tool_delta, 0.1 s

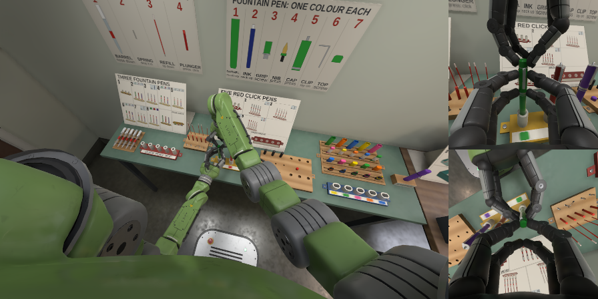R -15 691 455, 0 100 0, -81 0 59, 9, tips 18 -12 146, 18 13 147, -18 5 144, -18 -7 144. L -28 737 434, 36 2 93, 93 0 -36, 10, tips 18 12 146, 18 -14 146, -18 -13 146, -18 13 146. Base. Camera 840, 0 86 52, 100 0 0

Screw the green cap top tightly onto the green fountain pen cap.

R500496500500500523491t500501500i500499499m500500500r500500500 L500500500500500500490t500493498i500511496m500509497r499490496 B500500500
